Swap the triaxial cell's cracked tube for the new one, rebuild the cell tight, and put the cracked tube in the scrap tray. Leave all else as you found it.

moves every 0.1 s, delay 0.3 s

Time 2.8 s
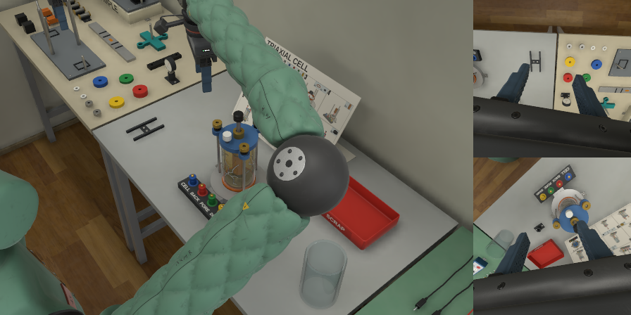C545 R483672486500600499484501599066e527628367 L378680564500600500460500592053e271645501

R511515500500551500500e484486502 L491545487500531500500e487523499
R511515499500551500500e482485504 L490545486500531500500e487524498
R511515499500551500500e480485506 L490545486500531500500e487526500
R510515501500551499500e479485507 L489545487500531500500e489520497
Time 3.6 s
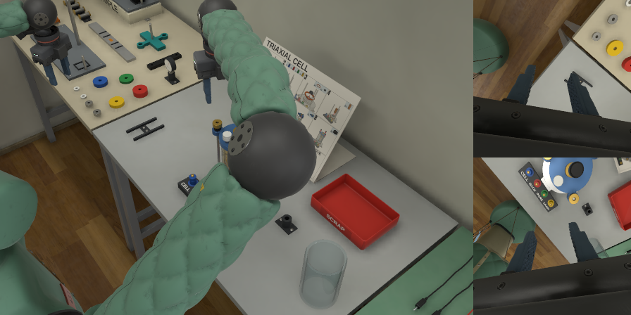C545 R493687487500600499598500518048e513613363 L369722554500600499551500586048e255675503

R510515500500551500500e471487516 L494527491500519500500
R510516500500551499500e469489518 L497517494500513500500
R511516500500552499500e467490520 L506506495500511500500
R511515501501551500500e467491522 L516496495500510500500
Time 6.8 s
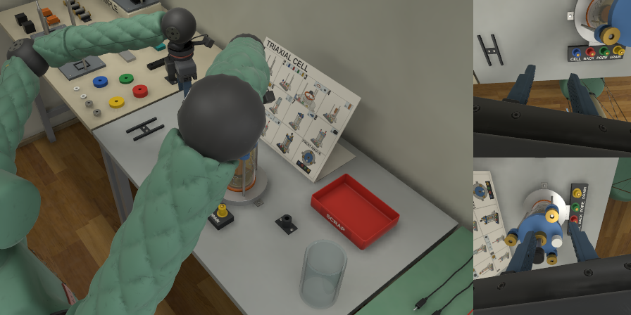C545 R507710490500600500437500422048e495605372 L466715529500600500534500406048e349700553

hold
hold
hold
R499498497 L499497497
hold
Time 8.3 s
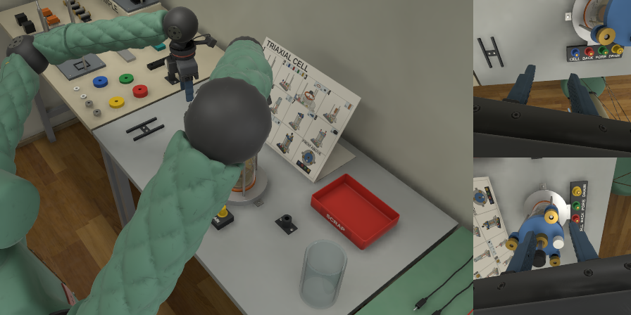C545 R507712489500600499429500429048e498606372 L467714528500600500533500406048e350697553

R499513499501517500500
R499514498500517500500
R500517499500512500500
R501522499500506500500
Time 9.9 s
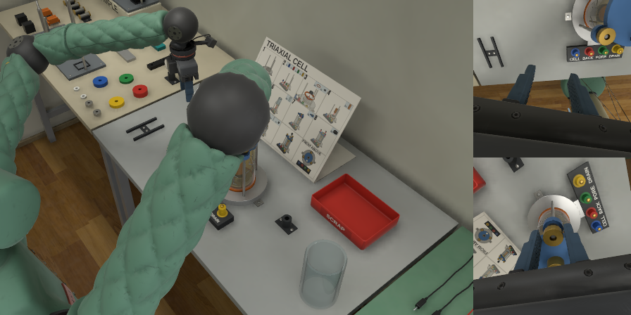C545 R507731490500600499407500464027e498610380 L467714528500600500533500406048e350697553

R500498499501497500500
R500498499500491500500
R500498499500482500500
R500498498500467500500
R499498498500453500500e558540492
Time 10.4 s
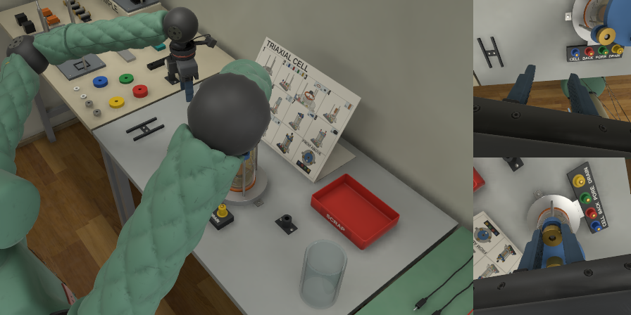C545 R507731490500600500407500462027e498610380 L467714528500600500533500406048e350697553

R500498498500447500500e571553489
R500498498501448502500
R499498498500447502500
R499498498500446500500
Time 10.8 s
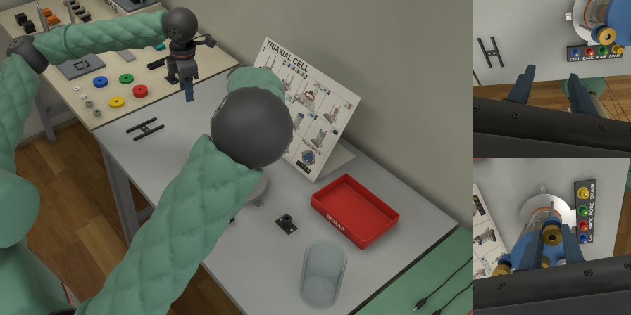C545 R507731490501600499433500425027e510617376 L467714529500600500533500406048e350697553

R499498498500446500500
R499498498500445501500
R499498497500446501500e521531505
R499498497499445501500
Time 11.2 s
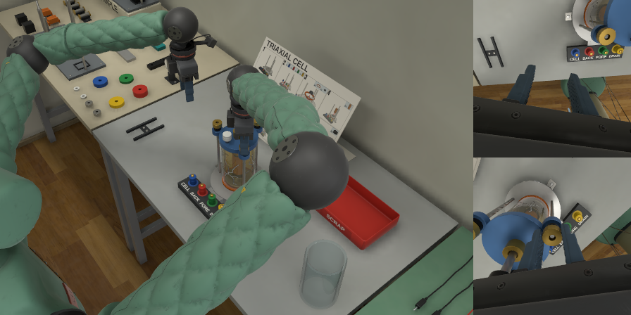C545 R507731490501600500505500400027e528632372 L467714529500600500533500406048e349697553

R500498497499445500500
R500498497500446500500e516529506
R500498497500446501500
R500498496499445500500e513527507
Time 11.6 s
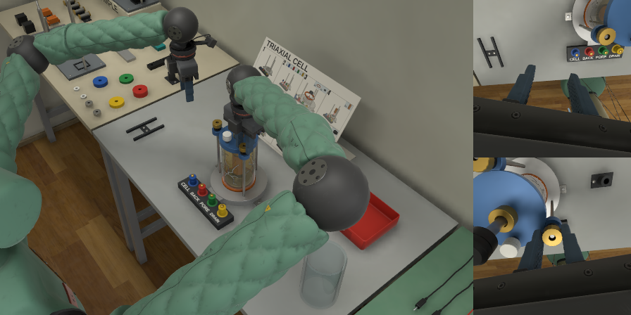C545 R507731490500600500577500436027e537643371 L467714528500600500533500406048e350697553

R500498496499446500500e511526507
R500498496499445500500e511526507
R501498496499446500500e509525508
R501498497499445500500e508524508
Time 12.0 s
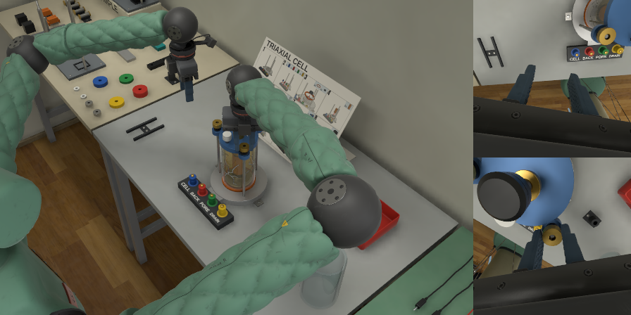C545 R507731490500600500600500501026e543653370 L467714528500600500533500406048e350697553

R501498497499446500500
R501498497499446500500e507523508
R501498497499446500500
R501498497499446500500e505521509
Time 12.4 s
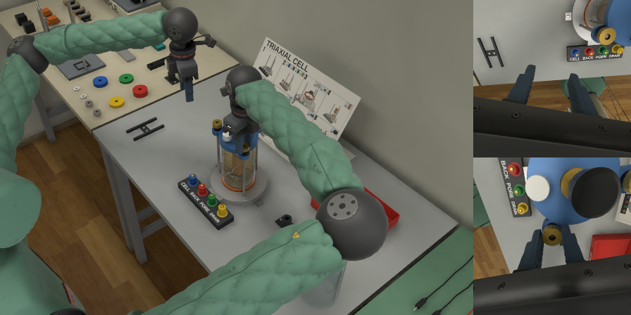C545 R507731490500600500560500580026e548662370 L467714528500600500533500406048e350697553

R502498497499446500500
R502498497499446500500e504519508
R501498498500447500500
R501498498500446500500e503517507
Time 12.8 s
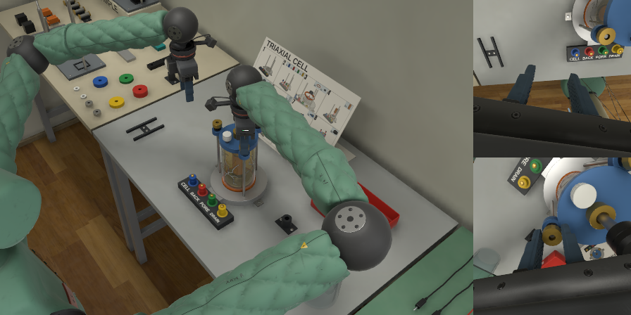C545 R507731490500600500494500600026e551670371 L467714528500600500533500406048e350697553

R501498498499462500500
R501498498500483499500
hold
hold
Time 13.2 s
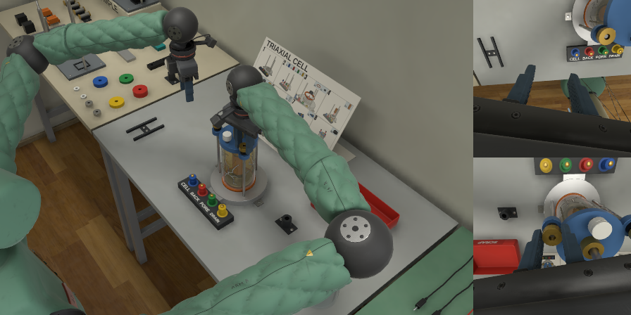C545 R507731490500600500424500565026e553676372 L467714528500600500533500406048e350697553

R501498498500502500511
R501498498499504500500
R501498498499511499500
R500498498500521499500
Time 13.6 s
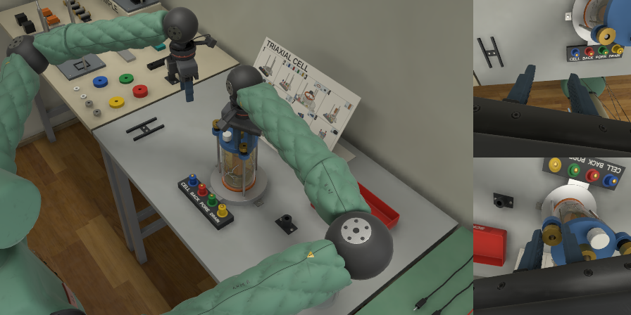C545 R507731490500600500410500544026e553677372 L467714528500600500533500406048e350697553

R499499499500535500500
R499499499500548500500e495491504
R499498499501553500500
R499497499501555500500e494487503
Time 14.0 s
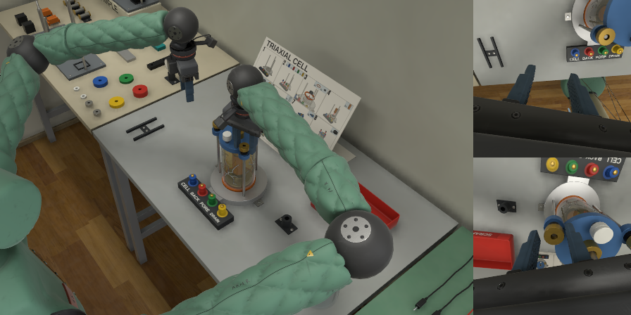C545 R507731490500600500419501558037e553676372 L467714528500600500533500406048e350697553

R500499498500555500500
R500498498500556500500
R500499498500555500500e493487504
R500498499500555500500
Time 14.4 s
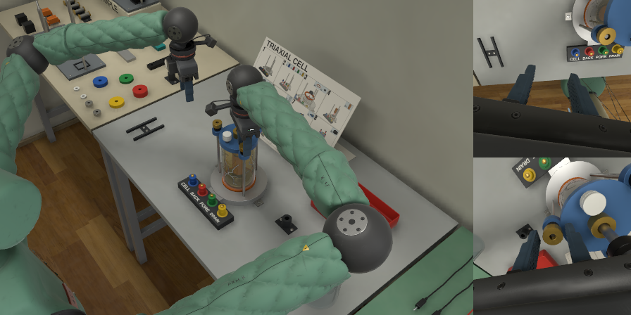C545 R507731490500600500471500596037e551670371 L467714528500600500533500406048e349697553

R500498499500555500500
R500499498500555499500e491485505
R500499498500556499500
R499498499501555500500e489483505
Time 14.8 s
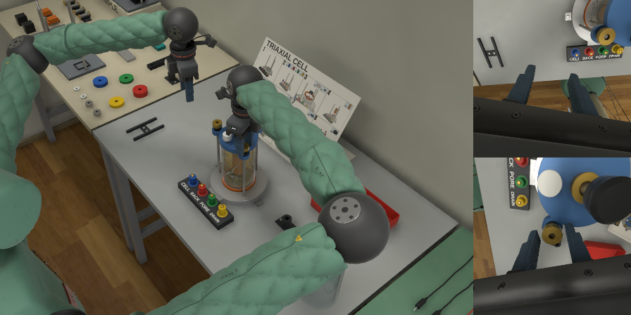C545 R507731490500600499560501580037e548662371 L467714528500600500533500406048e350697553

R499498499501556500500
R500498498500555499500
R500498498500556500500e486483507
R500498499500556500500
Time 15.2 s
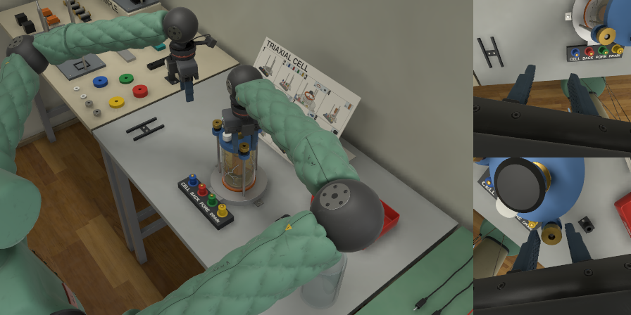C545 R507731490500600500600500510037e544653370 L467714528500600500533500406048e349697553

R500498499500555500500
R500499498500555499500e482480509
R500499498500555499500
R499498498500555500500
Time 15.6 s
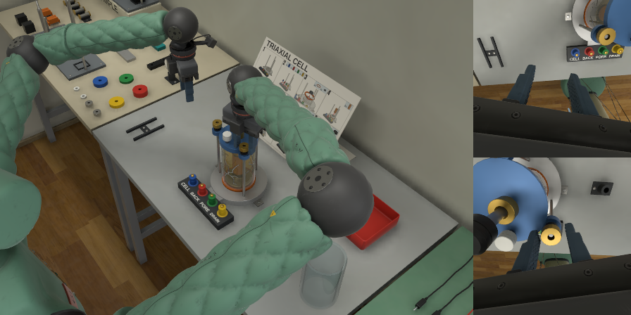C545 R507731490500600500574500433037e537644371 L467714528500600500533500406048e350697553

R500498499501556500500e477480511
R500498499500552500500
R500498498500531500500
R500499498500511500500
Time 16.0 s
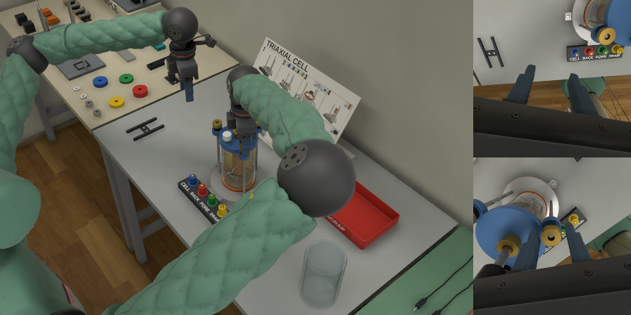C545 R507731490500600499511499401037e529633372 L467714528500600500533500406048e350697553

hold
hold
R500498498500498500462
R499498499500496500500
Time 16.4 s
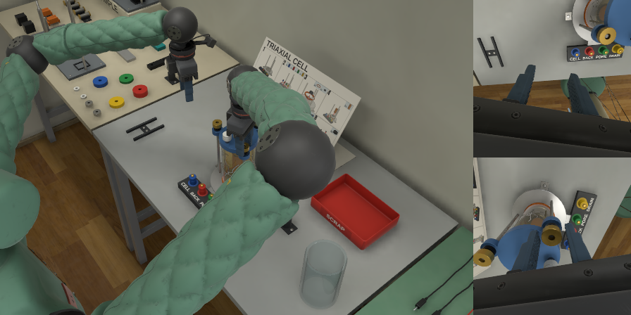C545 R507731490500600500453500412037e522626373 L467714528500600500533500406048e350697553

R499498499500489500500
R499499498500480500500
R499499498500466500500
R499498498500453500500e522527503
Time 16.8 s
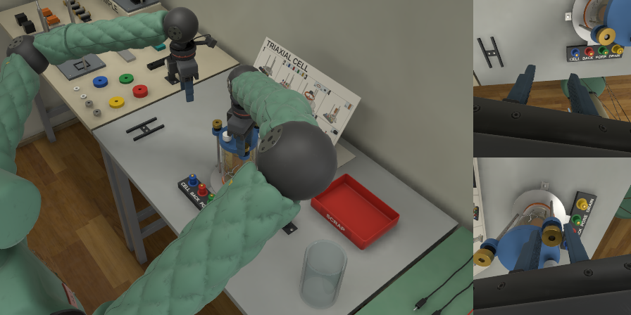C545 R507731490500600500455500411027e522626373 L467714528500600500533500406048e350697553

R499498498500447500500
R499498497500445500500
R499498497500445501500e522532504
R499498497500445501500
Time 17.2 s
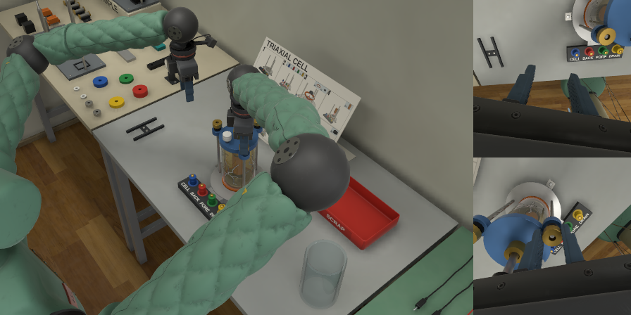C545 R507731490500600500501500400026e529633372 L467714528500600500533500406048e350697553

R499498497500446500500
R499498497500447501500e516529507
R500498497499447501500
R500498496499446500500
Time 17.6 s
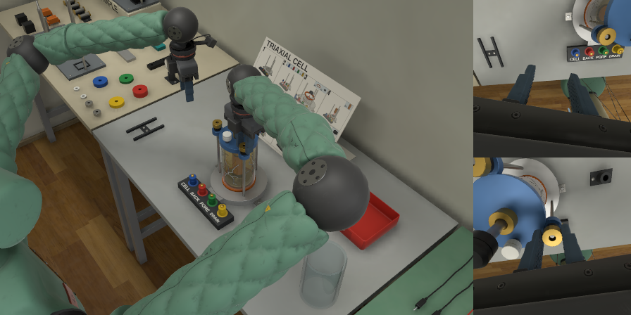C545 R507731490501600500573500432026e537643371 L467714529500600500533500406048e350697553

R500498496500446500500e513528506
R500498496499445501500e511526507
R501498496499447500500e509524508
R501498496500446500500e509525507
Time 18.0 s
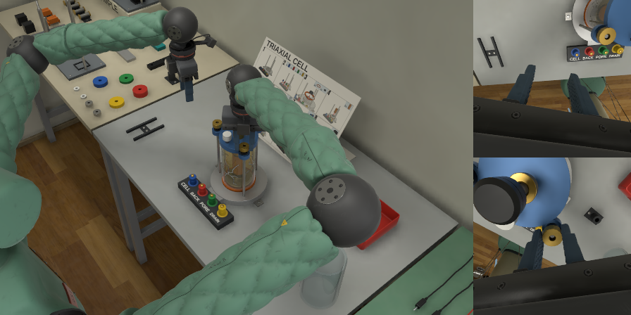C545 R507731491501600500600499504026e543653370 L467714528500600500533500406048e349697553

R501498496499447500500e508524508
R501498497499445500500e507524508
R501498497499446500500
R502498497499446500500e506522508
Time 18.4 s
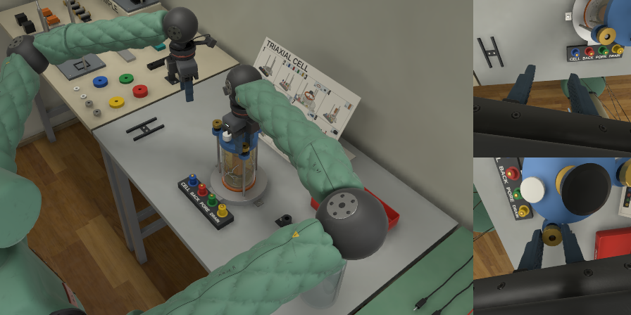C545 R507731490500600500574500567026e548661370 L467714528500600500533500406048e350697553

R502498497499446500500
R502498497500447500500e504519508
R502498498500446500500
R502498498499445500500
